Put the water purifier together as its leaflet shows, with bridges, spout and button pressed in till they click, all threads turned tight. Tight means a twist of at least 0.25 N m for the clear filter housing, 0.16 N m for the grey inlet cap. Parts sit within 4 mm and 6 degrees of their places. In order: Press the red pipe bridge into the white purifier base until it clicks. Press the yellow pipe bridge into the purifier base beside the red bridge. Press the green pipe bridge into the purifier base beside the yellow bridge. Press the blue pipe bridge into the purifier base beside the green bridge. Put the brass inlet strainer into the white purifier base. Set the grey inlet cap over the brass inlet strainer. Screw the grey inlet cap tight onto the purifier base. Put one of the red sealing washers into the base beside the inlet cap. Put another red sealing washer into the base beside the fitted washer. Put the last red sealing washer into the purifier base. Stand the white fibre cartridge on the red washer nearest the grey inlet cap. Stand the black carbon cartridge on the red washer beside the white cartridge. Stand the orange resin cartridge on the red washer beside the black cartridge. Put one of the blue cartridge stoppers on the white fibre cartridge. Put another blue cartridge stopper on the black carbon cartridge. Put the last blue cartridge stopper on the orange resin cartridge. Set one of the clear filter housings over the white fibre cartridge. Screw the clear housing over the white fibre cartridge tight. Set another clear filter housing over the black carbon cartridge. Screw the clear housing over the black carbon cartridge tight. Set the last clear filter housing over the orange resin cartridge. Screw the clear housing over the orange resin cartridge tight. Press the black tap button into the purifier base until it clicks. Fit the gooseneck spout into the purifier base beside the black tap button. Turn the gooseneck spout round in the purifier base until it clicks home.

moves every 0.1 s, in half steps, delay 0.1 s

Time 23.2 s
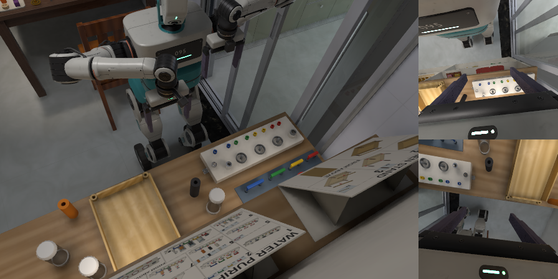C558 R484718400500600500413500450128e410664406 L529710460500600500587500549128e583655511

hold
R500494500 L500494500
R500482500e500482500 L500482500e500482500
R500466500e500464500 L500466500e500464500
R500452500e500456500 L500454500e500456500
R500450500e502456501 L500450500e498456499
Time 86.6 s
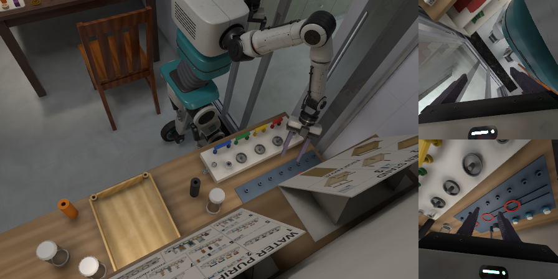C558 R611767398486589456595500470056e594637437 L561738539500600500400500499128e526628591

hold
hold
R497502503504492501500
R496502505510482503500
R492504506516470506500
R488506511519460508500
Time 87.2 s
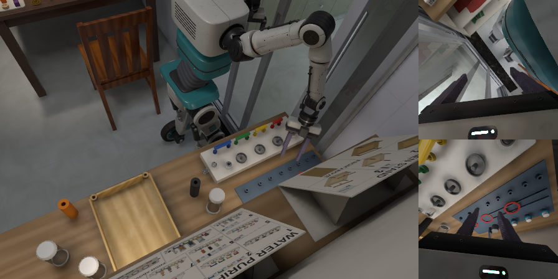C558 R610767398488590459597502476056e592636436 L561738539500600500400500499128e526628591

R484508515523450510500
R483508517528444511500
R482508518532440512500
R482508518532438512500
R480508517531438510500
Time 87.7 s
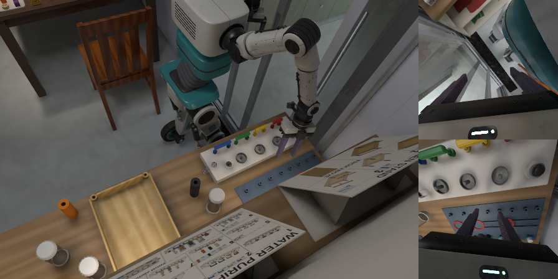C558 R606769402495597478596511525056e576636422 L561737539500600500400500499128e526628591

R479508519529438512500
R477506520531438513500
R477506515531438513500
R482506500524436518500
R489504482515436523500
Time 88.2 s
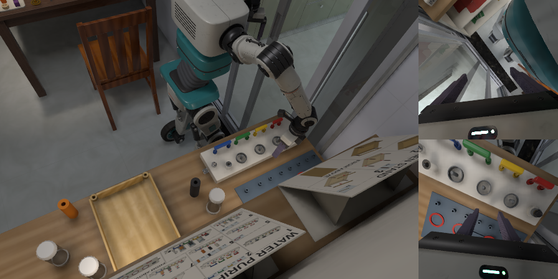C558 R600771407490599503565505576056e559646408 L561737539500600500400500499128e526628591

R497504466506438529500
R501504453500438531500e556544490
R504504446495438533500e558544494
R504502443495438533500
R505502441495440533500
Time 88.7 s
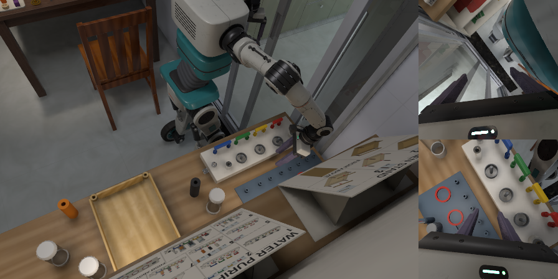C558 R599772397463593495510509599056e570657404 L561738539500600500400500499128e526628591

R507502443494440532500
R510500443495438530500
R511500441497438531500
R517502438495444530500
R523508433496450526500
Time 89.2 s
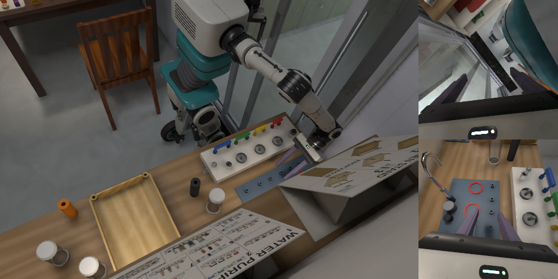C558 R601772381448578465451506587056e583667405 L561737539500600500400500499128e526628591

R534516424497468516500
R543522416498486506500
R547526414
R546526421500498500500
R535520441
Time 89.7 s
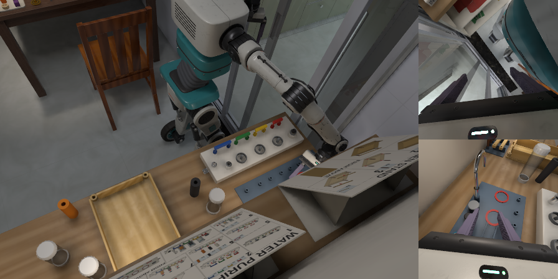C558 R611777360448569450430500572056e590681406 L561737539500600500400500499128e526628591

R524512460
R513506479
R505502494
R503500500
hold
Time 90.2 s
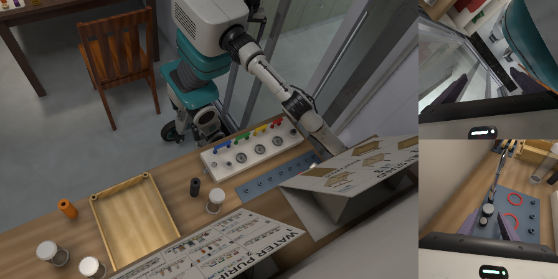C558 R616780351448569450430499571056e593691407 L561737539500600500400500499128e526628591

R498502499
R492512491
R483524483
R480528480500500497500
R482524482
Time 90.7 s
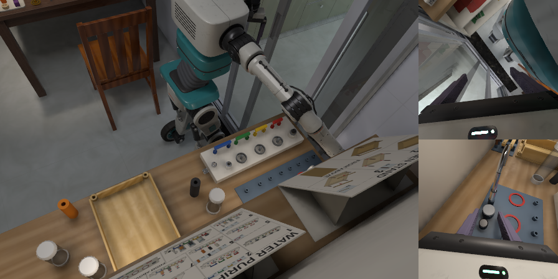C558 R614783348449570450430500571056e593692407 L561738539500600500400500499128e526628591

R489512488
hold
hold
R500500500500500500460
R500500500500500500460
R500500500500500500460
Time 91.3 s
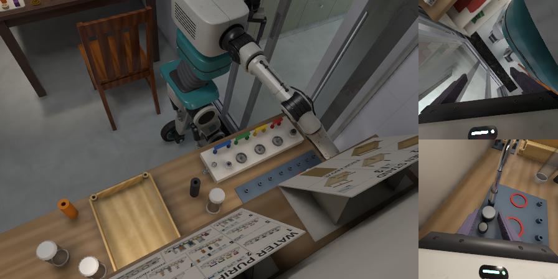C558 R612786346449570450430501571056e593693407 L561737539500600500400500499128e526628591

R500500500500500500460
R500500500500500500490
R500500500500500500490
R500500500500500500490
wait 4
R499478504500498500500
R497458510500492500500
R489454522500480500500
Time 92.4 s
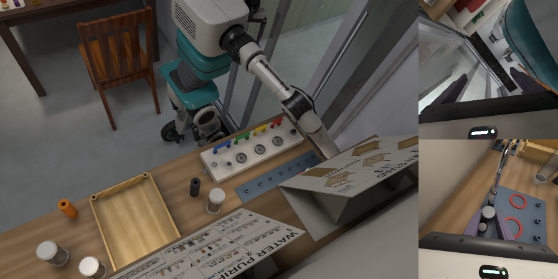C558 R612782347450570449429501570039e592690407 L561738539500600500400500499128e526628591

R483462538502470501500e471410494
R488466553502462501500
R510470574502452501500
R531474590500442503500
R548480594500440503500
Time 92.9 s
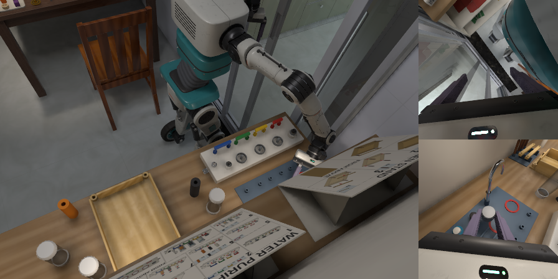C558 R612772361472570434408501540039e585667406 L561738539500600500400500499128e527627590

R558486595502442501500
R561488595502444501500
R563488596500442500500
R564488597500442500500
R561488595502444501500
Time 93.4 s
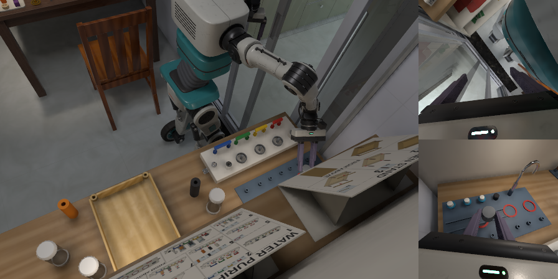C558 R628768387511569429401500485039e584661408 L561738539500600500400500499128e526627590

R556488588502448501500e498502499
R547490577501456498500e500506497
R534492558501468498500
R521496534500480500500
R511500515500490500500
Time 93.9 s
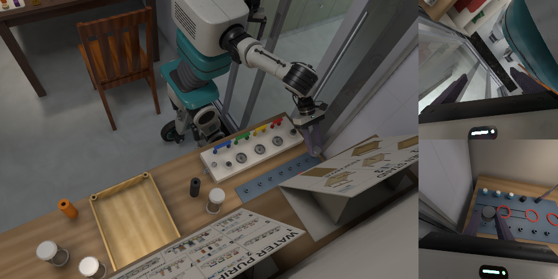C558 R641765407538570439415500447039e585662408 L561737539500600500400500499128e526627591

hold
R498500499
hold
B497500499
B488500494
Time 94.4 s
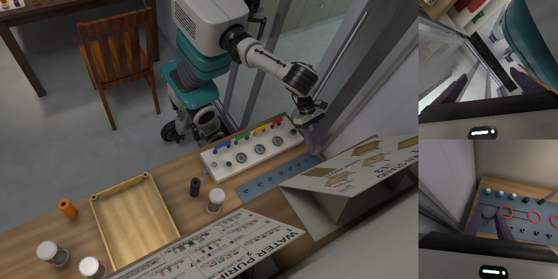C558 R641765408540570440417500445039e585662408 L561738539500600500400500499128e526627591

B473500487
B459501480
B449501475
R497498497 B444501472
B445501473
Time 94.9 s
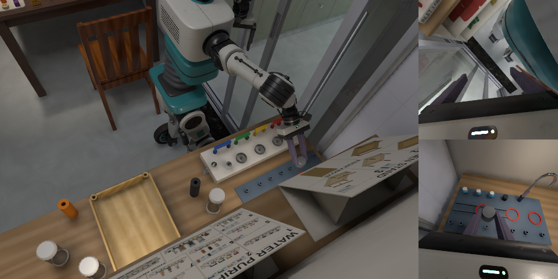C558 R617765389535570438413500451039e565662396 L546737525500600500400500506128e517628581

B452502476
B462501481
R505500504 B476500488
hold
hold
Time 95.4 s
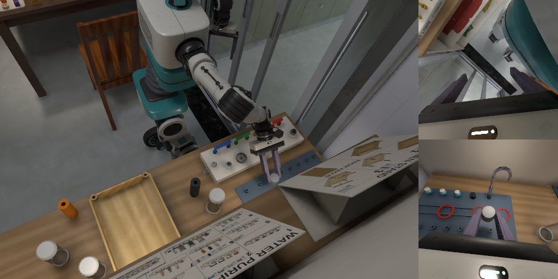C558 R589765371531570436410501457039e535661379 L528737511501600500401501513128e501627567

hold
hold
hold
hold
hold
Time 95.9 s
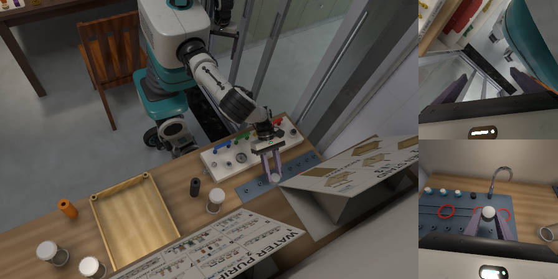C558 R591765371531570435410500457039e535662379 L529737512500600500401500513128e502627568

R508498518500490500500
R517496538500480500500
R527494560500468500500
R536492581500456500500
R540490595500448500500
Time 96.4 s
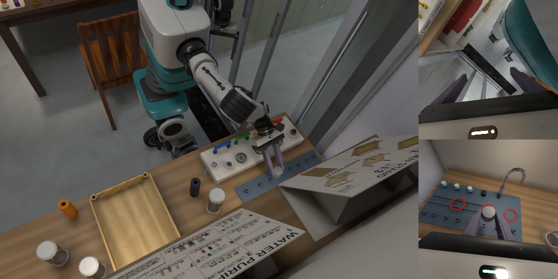C558 R595764381542570442419500441039e536662379 L529737512500600500401500513128e502627568

R540488603500444500500
R542488607503444500500
R544490609503444500500
R542490607500444500500
R541490606500442500500
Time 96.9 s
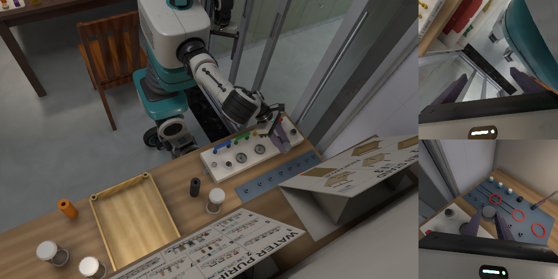C558 R607761410565570471459500409039e537663379 L529737512500600500401500513128e502627568

R542496605503442500500
R546504597503442500500
R548518576500446500500
R546530550500454500500
R536532528503466500500e505536494
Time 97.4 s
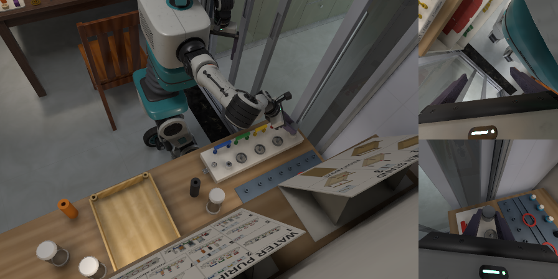C558 R619763435571570507511500401039e540668379 L529738512500600500401500513128e502627568

R525526514501478498500e502530491
R513514506500488500500e501518496
hold
hold
hold
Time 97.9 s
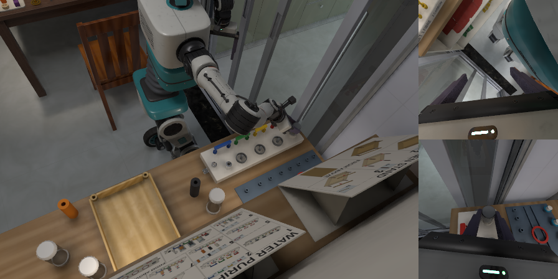C558 R623767438569570519526501403039e541674378 L529738512500600500401500513128e502627568

R502510494501504498500e494522492
R501524496e490544487
R500528497e491552489
R499524502e492542491
Re497528497
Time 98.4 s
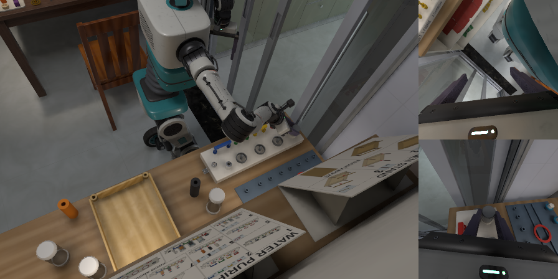C558 R624771437570569518524501403039e539681376 L529737512500600500401500513128e502628568

R500514500
hold
hold
R500502500500500500500
hold
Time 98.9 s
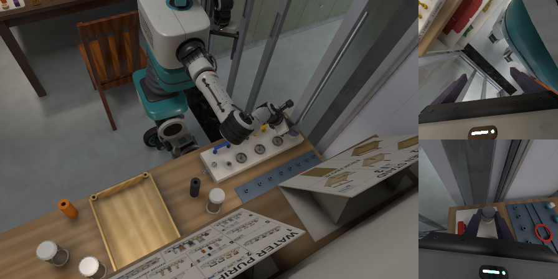C558 R623772437570569518524501403038e538684375 L529737512500600500401500513128e501628568

hold
hold
R500500500
hold
hold
hold
R500500500500500500514
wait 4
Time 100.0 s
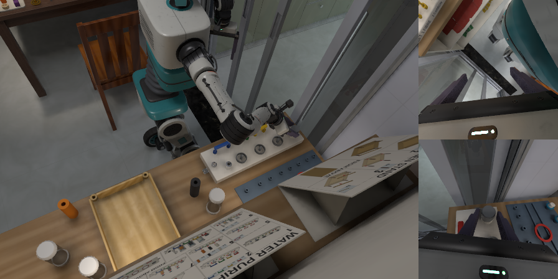C558 R623772437570569518524501403052e538684375 L529737512500600500401500513128e501628568

R501504498498500506500
R503508500495500515500
R504508498493500523500
R503504500492500530500
R502502501491500532500
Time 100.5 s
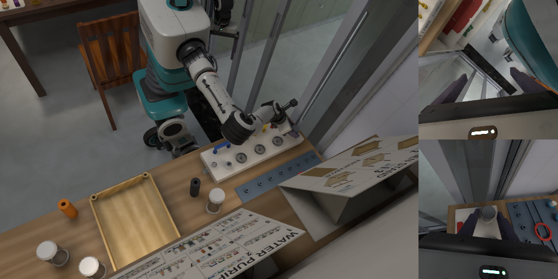C558 R624773437561578515524500403052e541686376 L529737512500600500401500513128e501628568

R499502502491500535500
R499504502491500535500
R499502502491500535500
R499500502491500532500
R497500500491498532500
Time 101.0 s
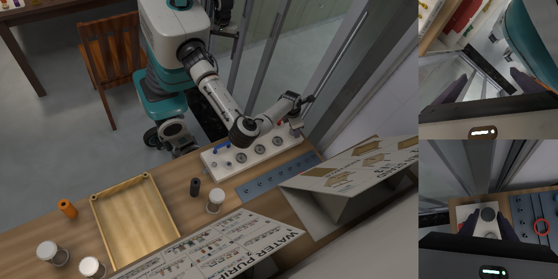C558 R624774437536593509523500403052e547696380 L529737512500600500401500513128e501628568

R498500499490500533500
R498500499490500533500
R497500500492500528500
R498498499493500520500
R498498499494500513500
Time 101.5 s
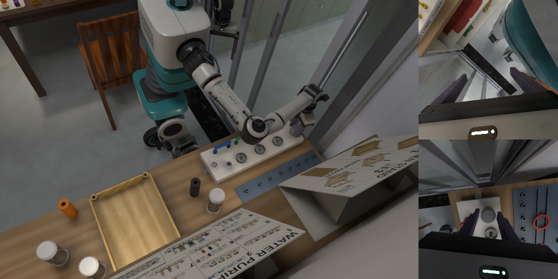C558 R624773437506600502524500403052e559708391 L529738512500600500401500513128e501628568

R500500500498500506500
hold
R500500500500500500460
R500500500500500500460
R500500500500500500460
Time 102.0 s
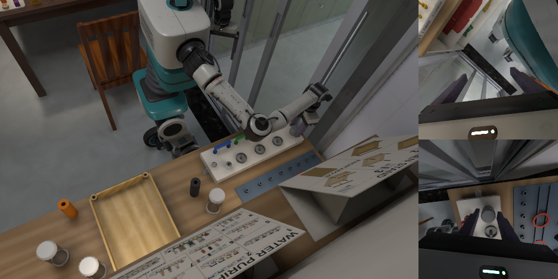C558 R623773437500600500524500403052e562710395 L529737512500600500401500513128e501628568

R500500500501500498461
hold
hold
hold
hold
R500500500500530500500
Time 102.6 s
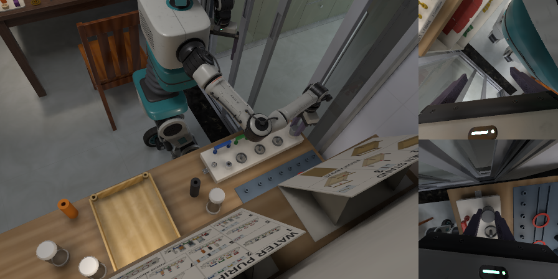C558 R623773437501600500524500403038e562710394 L529738512500600500401500513128e501628568

R500500500500564500500
R500500500500584500500
R500500500500596500500
R500500500500602500500
R499500502500604500500
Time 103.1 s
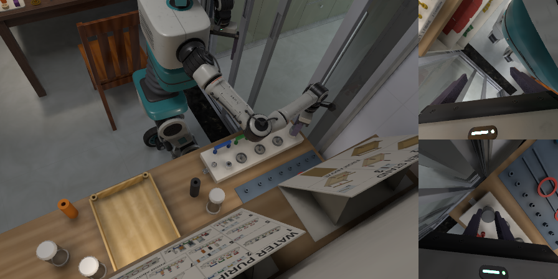C558 R623773437500600500457500410038e562711395 L529737512500600500401500513128e501628568

R499500502500604500500
R499500502500602500500
R500500503500602500500
R500500503500602500500
R500500503500602500500
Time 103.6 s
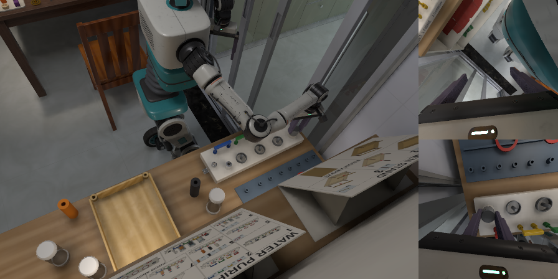C558 R623773437500600500401500484038e562712395 L529737512500600500401500513128e501628568

R500500503500604500500
R500500503500604500500
R502500501500602500500
R503500503500602500500
R503500503500604500500
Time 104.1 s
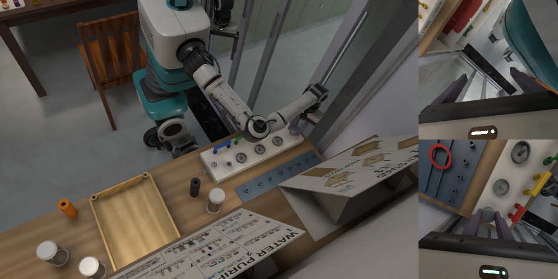C558 R623773437500600500431500572038e561714395 L529737512500600500401500513128e501628568

R503500503500604500500
R503500503500602500500
R503500503500602500500
R504500501500604500500
R504500501500604500500e498516506
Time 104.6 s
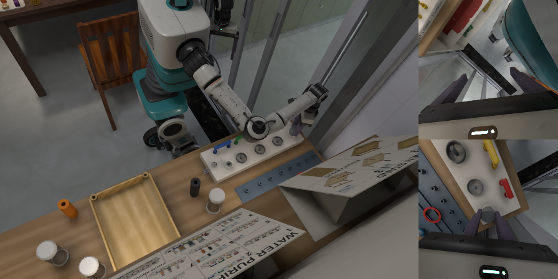C558 R623773437499600500521500598038e561716396 L529737512500600500401500513128e501628568

R504500501500604500500
R503500500500604500500
R503500500498602499500
R503500500498602499500
R503500500500604500500
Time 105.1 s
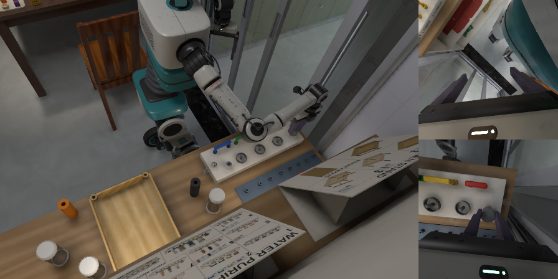C558 R623773437500600501596500529038e560720398 L529737512500600500401500513128e501628568

R503500500500604500500e498518511
R503500500498600499500
R501500498500590500500
R501500498500574500500
R501500498500544500500
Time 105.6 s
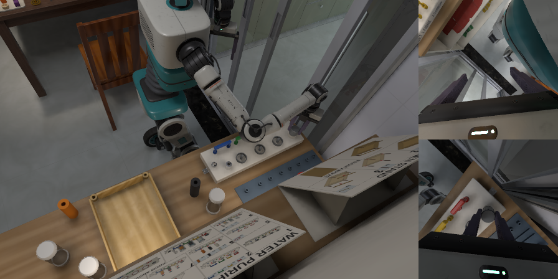C558 R623773437501600500587500451038e560723400 L529738512500600500401500513128e502628568

hold
hold
hold
R501500498500500500512
hold
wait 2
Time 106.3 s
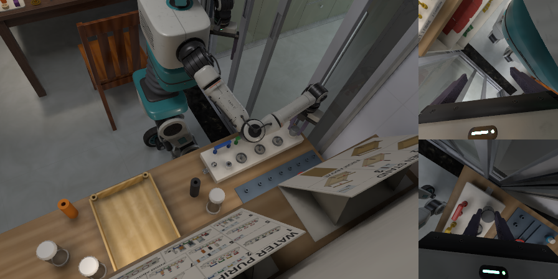C558 R623773437501600500580500440040e560724400 L529737512500600500401500513128e502628568

hold
R499500502
R499500502500482500500
R500500500500454500500
R500500500500428500500
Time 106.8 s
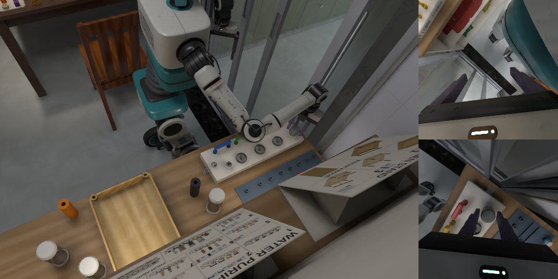C558 R623773437501600500586500448050e560724400 L529737512500600500401500513128e502628568

R500500500500408500500
R500500500500398500500
R500500500500396500500
R499500502500396500500
R500500500501396498500
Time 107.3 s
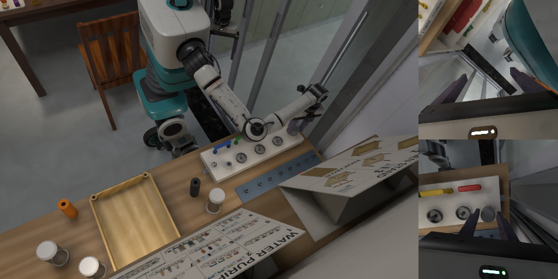C558 R623774437500600500594500534050e561720398 L529737512500600500401500513128e502628568

R500500500501396498500
R500500500500396500500
R500500500500396500500
R500500500500396500500e501498498
R500500500500396500500
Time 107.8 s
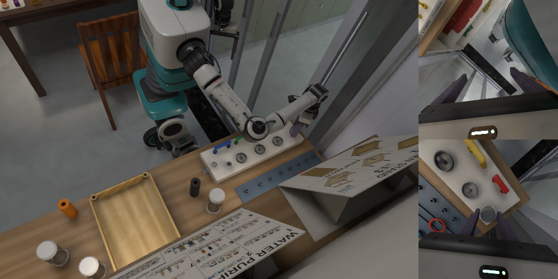C558 R623774437500600500524500597050e561716396 L529738512500600500401500513128e502628568

R500498500500396500500
R500498500500396500500
R500500500502394501500
R500500500502396501500
R500500500500396500500
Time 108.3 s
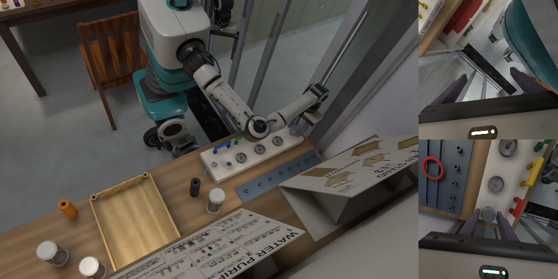C558 R623773437499600500432499573050e562714396 L529737512500600500401500513128e501628568

R500500500500396500500
R500500500500396500500
R500502500500396500500
R500500500500396500500
R500500500502402501500
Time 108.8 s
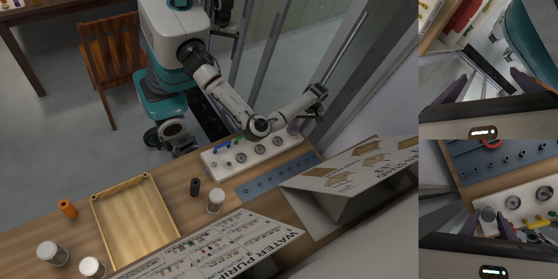C558 R623774437500600499403499474050e562712395 L529737512500600500401500513128e501628568

R500500500502414501500
R500500500500440500500
R500500500500474500500
R500500500500494500500
hold
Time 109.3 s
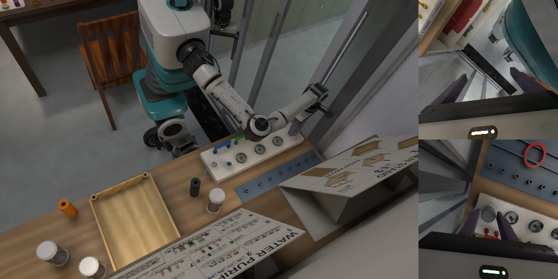C558 R623774437500600499424499435050e562711395 L529737512500600500401500513128e501628568

R500500500500500500483
hold
hold
hold
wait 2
R502500501500518500493
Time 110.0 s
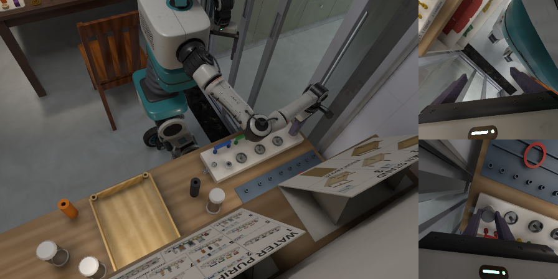C558 R623774437499600499424499434039e562711395 L529737512500600500401500513128e501628568

R502500501500546500504
R502500501500574500500
R502500501500592500500
R502500501500602500500
R502500501498604499500
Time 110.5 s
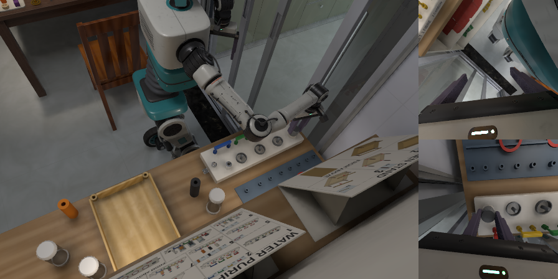C558 R623774437499600500402499479039e562712395 L529737512500600500401500513128e501628568

R502500501498606499500
R502500501500606500500
R502500501500606500500e496516505
R502500501500604500500
R502500501500604500500
